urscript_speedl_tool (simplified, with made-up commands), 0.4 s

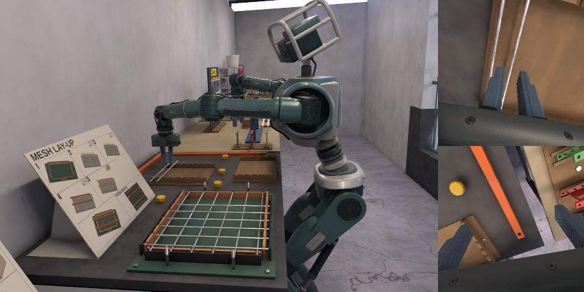R 85 275 1738, 1 100 0, 34 -1 94, 110. L -233 381 1420, 0 100 0, 99 0 -16, 18. Base. Camera 436, -1 22 98, 100 5 0

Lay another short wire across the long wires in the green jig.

right: speedl(in_tool([0.000, 0.000, 0.000, 0.00, 0.00, 0.00]), a=5)
right: rq_move(0)
left: speedl(in_tool([0.000, -0.001, 0.072, 0.00, 0.00, 0.00]), a=5)
left: rq_move(213)
set_base([0.000, 0.000, 0.000])
